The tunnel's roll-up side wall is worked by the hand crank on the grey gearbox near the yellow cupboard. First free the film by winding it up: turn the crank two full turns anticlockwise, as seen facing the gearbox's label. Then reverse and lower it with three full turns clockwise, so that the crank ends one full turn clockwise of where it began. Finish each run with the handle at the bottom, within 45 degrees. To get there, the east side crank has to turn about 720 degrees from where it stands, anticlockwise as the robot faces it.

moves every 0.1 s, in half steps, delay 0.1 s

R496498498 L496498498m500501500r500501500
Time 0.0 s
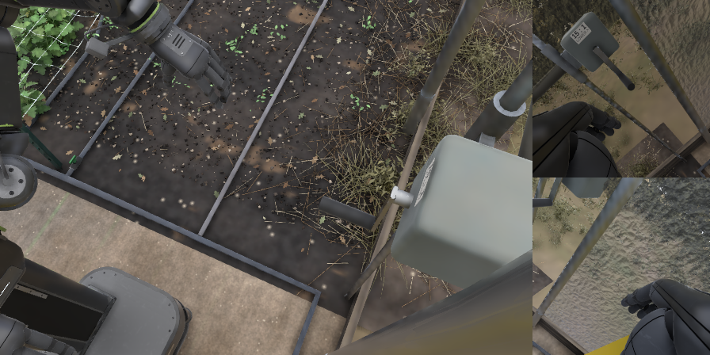C565 R426632258500600500591500459081t513490603i518589604m503590605r489590602l476588586e353589211 L465643355500600500409500541080t513510603i518411604m503410605r489410602l476412586e377621388

L514508481492500496500t500494501i500506501m500506500r500506500l500504502
L543524453480498489500t500489501i500511501m500512500r500512500l500509504
R497500499 L569542431469496483500t500488501i500513501m500512500r500512500
L583550419462494480500t500488500i500511500m500512500r500512500l500505502e555528513
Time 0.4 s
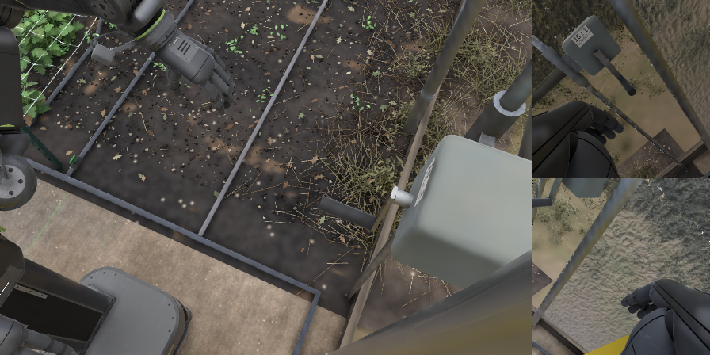C565 R426632258500600500591500459081t513490603i518589604m503590605r489590602l476588586e353589211 L473647347506599489408510539063t513499605i518424606m503423605r490423602l476420589e381623389

L580554416458496478500t500489500i500510500m500511500r500511500l501507502e555530513
L574554420455496477500t500488500i500505500m500503500r500505500l501507502
L563552425454496476500t500499500i500501500m500501500l500507501
L556550433454494476500t500496500i500502500m500502500r500502500
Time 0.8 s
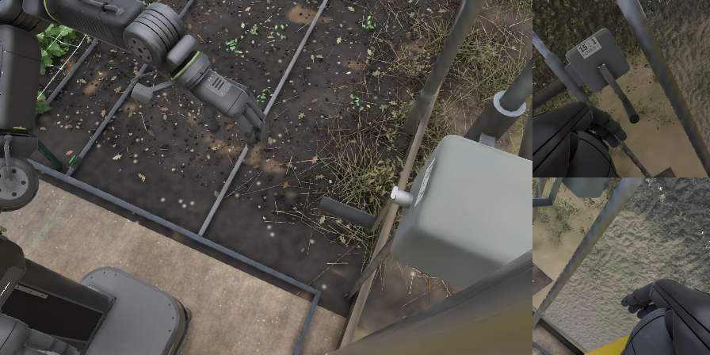C565 R426632258500600500591500459081t513490603i518589604m503590605r489590602l476588586e353589211 L485655335516593468410527533046t513489605i518430606m503429605r490430602l477428591e391628391

L550546439456494475500t501481497i500511499m500508499l500502500
L545546445457494476500t500499500i500502500m500502500
L538546449457494476500t500505500m500500501
L533544456455494477500m500498500
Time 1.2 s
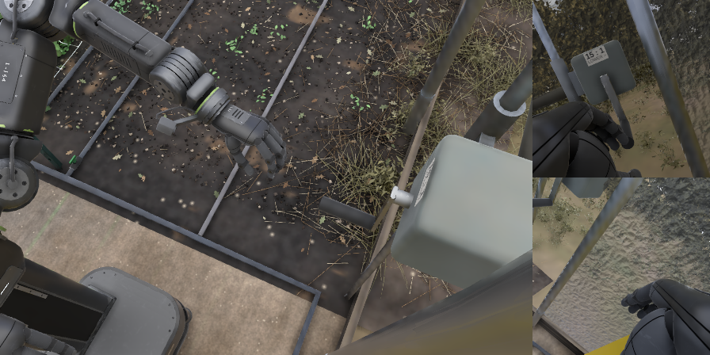C565 R426632258500600500591500459081t513490603i518589604m503590605r489590602l476588586e353589211 L494662325530580448413546521038t513484604i518434606m503433605r490432602l477430591e397632392

L527542462455496477500e545494484
L522540468455496477500e549522493
L517538476457494476500e547550504
L515536483457494476500e544572511
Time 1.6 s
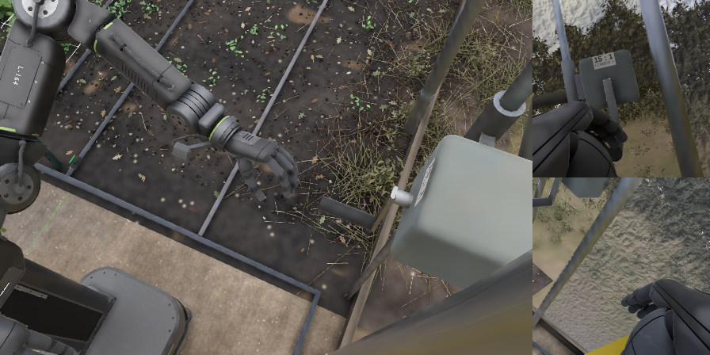C565 R426632258500600500591500459081t513490603i518589604m503590605r489590602l476588586e353589211 L499669318542557429421561503044t513489604i518433606m503432605r490432602l477430591e405633390

L514534488457494476500
L512532489455494477500
L510532493455494477500
L509530496455496477500
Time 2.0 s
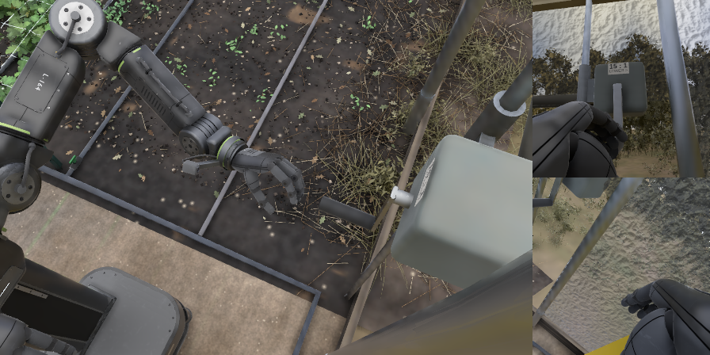C565 R426632258500600500591500459081t513490603i518589604m503590605r489590602l476588586e353589211 L501674317549534420429569486044t513489604i518433606m503432605r490432602l477430591e411648392

L510530500458496478500
L509528503458496478500
L512526506458494478500
L513524508456494479500
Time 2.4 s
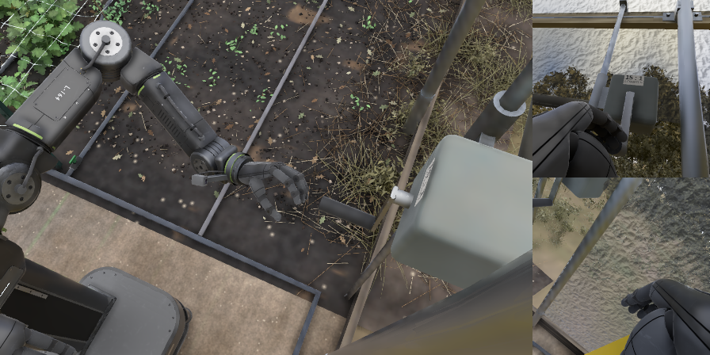C565 R426632258500600500591500459081t513490603i518589604m503590605r489590602l476588586e353589211 L504678317554507416439572467044t513489604i518433606m503432605r490432602l477430591e416663391

L517522510455494477500
L518522512455496477500
L522520511457496476500
L528518512458494478500
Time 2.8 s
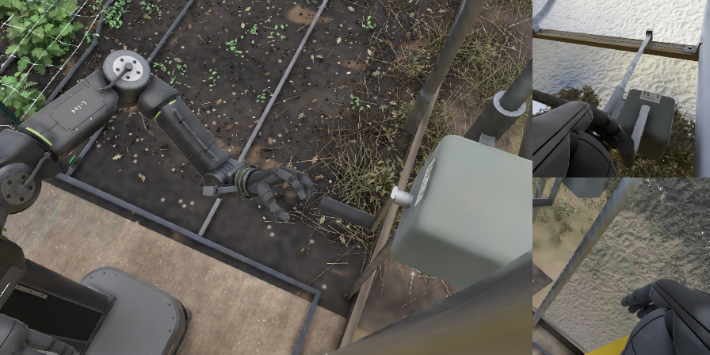C565 R426632258500600500591500459081t513490603i518589604m503590605r489590602l476588586e353589211 L507681320555479419449568447044t513489604i518433606m503432605r490432602l477430591e420680386

L533516513458494478500
L540514512456494479500
L546514510456494479500
L553510507456494479500
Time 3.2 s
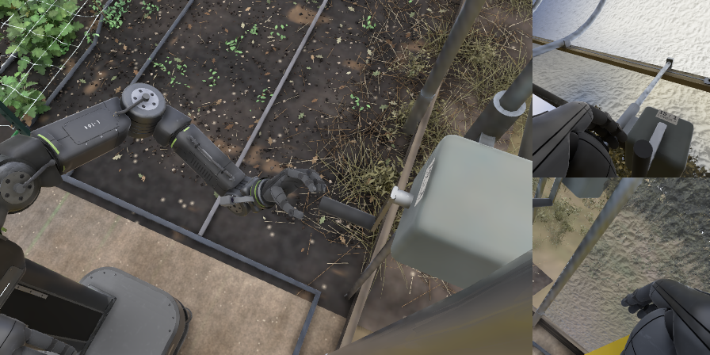C565 R426632258500600500591500459081t513490603i518589604m503590605r489590602l476588586e353589211 L514683322553453430459559430044t513489604i518433606m503432605r490432602l477430591e425696375

L545508505466496482500e532566412
hold
hold
L498498501497498499500
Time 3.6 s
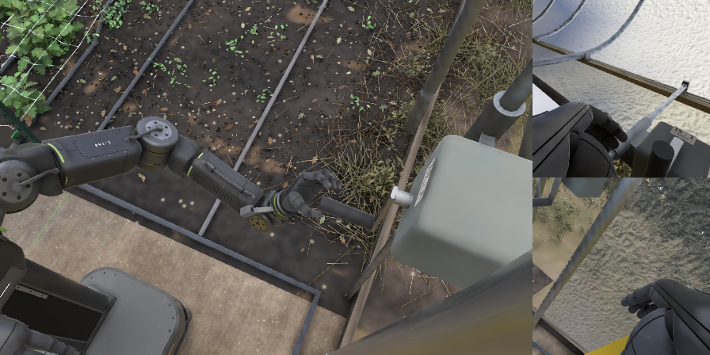C565 R426632258500600500591500459081t513490603i518589604m503590605r489590602l476588586e353589211 L520684323550439438465551421044t513489604i518433606m503432605r490432602l477430591e429704365

hold
hold
L509472477
L519448458
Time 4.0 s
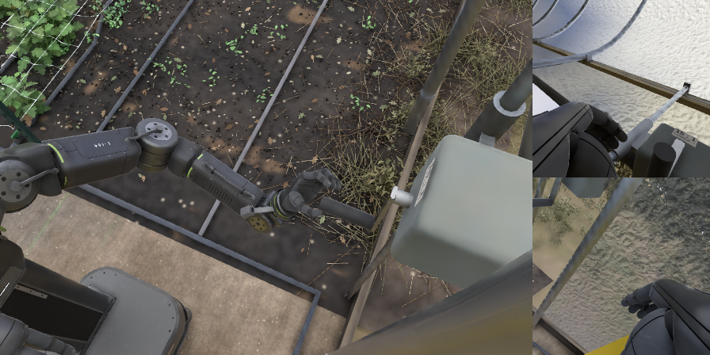C565 R426632258500600500591500459081t513490603i518589604m503590605r489590602l476588586e353589211 L521682322550439439465550421044t513489604i518433606m503432605r490432602l477430591e430704364

L533428438
L541428436
L540438441
L536448451t500497500i500503500m500502500r500503500l500504500
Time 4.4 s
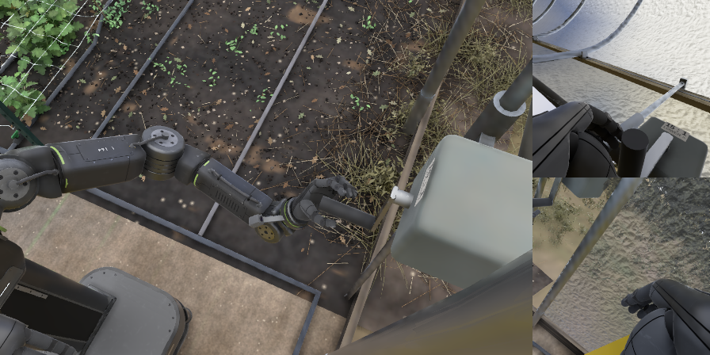C565 R426632258500600500591500459081t513490603i518589604m503590605r489590602l476588586e353589211 L528671312550439439465550421044t513489604i518433606m503432605r490432602l477430591e436703357

L527462465t500494500i500505500m500505500r500505500l500506500
L517472476i500505500r500505500l500506500
L507484485t500496500i500506500m500504500r500505500l500506500
Lt500496500m500504500r500504500
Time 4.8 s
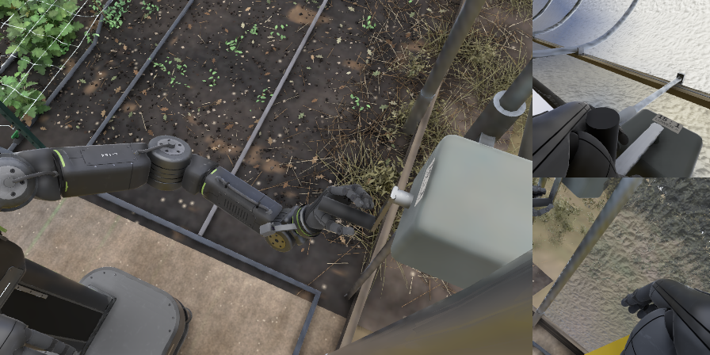C565 R426632258500600500591500459081t513490603i518589604m503590605r489590602l476588586e353589211 L531667308550439439465550421032t513483604i518439606m503438605r490438602l477438591e439702352

Li500503499m500501500r500503500
L496496498t501483496i500509498m500504499
Lt500498500i500501500m500500501
Lt501489497i500505499m500504499
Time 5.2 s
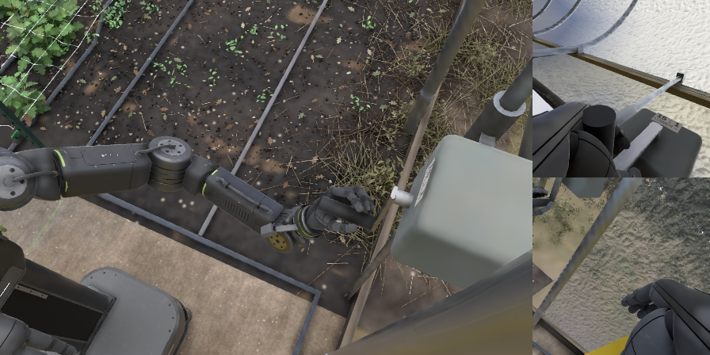C565 R426632258500600500591500459081t513490603i518589604m503590605r489590602l476588586e353589211 L531667308550439439465550421019t513474603i518445605m503440605r490440602l477439591e439702352

Lt499504502i500499501m500504501r500503500l500503500
Lt500501500m500501500
L499496498t500492498i500505499m500501500r500506500l500505500
Lt503475489i499514495m500505498r500504500
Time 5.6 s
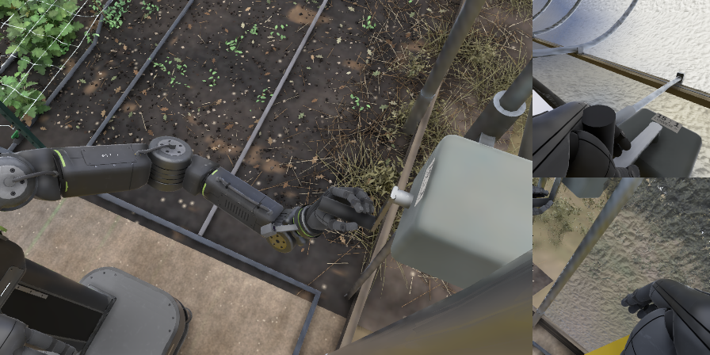C565 R426632258500600500591500459081t513490603i518589604m503590605r489590602l476588586e353589211 L532667308550439439465550421015t513472603i518446605m503443605r490444602l477443591e439702352

Lt505464479i499520491m500510496
Lt504474483
Lt503484491i500513495m500506498r500503500l500503500
Lt504480487i501517492m500504499r500504500l500504500
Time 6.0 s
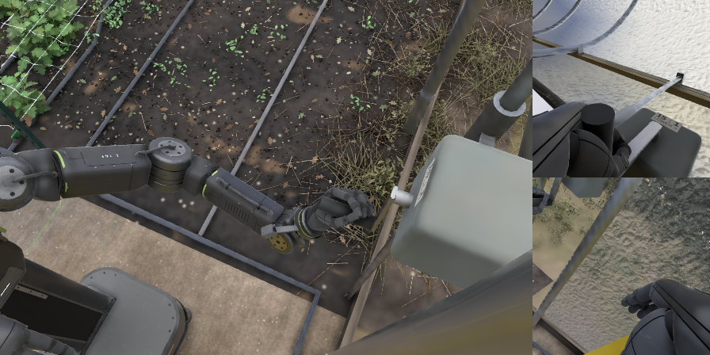C565 R426632258500600500591500459081t513490603i518589604m503590605r489590602l476588586e353589211 L532667308550439439465550421000t513457598i516452603m503453601r490448602l477446592e439702351

L492496488l500502500
L484496470t505477484i501519491m500504499r500504500l501503500
L470486438i501520491m500504499
L454470405t505477484r500503500e502514472
